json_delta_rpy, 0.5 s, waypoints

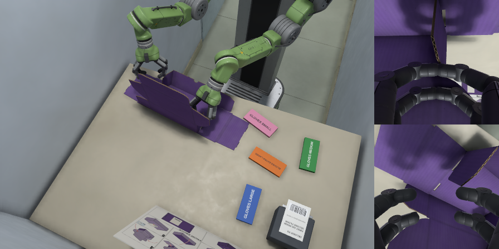R 545 -225 117, 23 17 -96, -61 80 -1, 47, tips 18 -32 130, 18 32 131, -18 31 131, -18 -32 131. L 616 36 89, 69 -11 -72, 11 99 -5, 0, tips 18 6 129, 18 -4 129, -18 -5 130, -18 5 131. Base. Camera 1049 354 1080, -35 -30 -88, -54 84 -7

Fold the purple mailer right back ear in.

{"right": {"position": {"x": 62.5, "y": -48.9, "z": -58.9}, "rotation": {"roll": -4.9, "pitch": -11.4, "yaw": 19.1}, "thumb": {"thumb_x": 0.0, "thumb_y": 0.2, "thumb_z": 0.8}, "index": {"index_x": 0.0, "index_y": 0.2, "index_z": 0.1}, "middle": {"middle_x": 0.0, "middle_y": -0.3, "middle_z": -0.2}, "ring": {"ring_x": 0.0, "ring_y": 0.8, "ring_z": -0.1}}, "left": {"position": {"x": 0.7, "y": 0.8, "z": -12.5}, "rotation": {"roll": 0.1, "pitch": 0.4, "yaw": 0.0}, "thumb": {"thumb_x": 0.2, "thumb_y": -14.7, "thumb_z": -10.2}, "index": {"index_x": 0.0, "index_y": 22.4, "index_z": -17.2}, "middle": {"middle_x": 0.0, "middle_y": 24.2, "middle_z": -19.3}, "ring": {"ring_x": 0.0, "ring_y": -24.3, "ring_z": -19.4}}, "base": {"forward": 0.1, "left": 0.1, "turn_left": 0.0}}
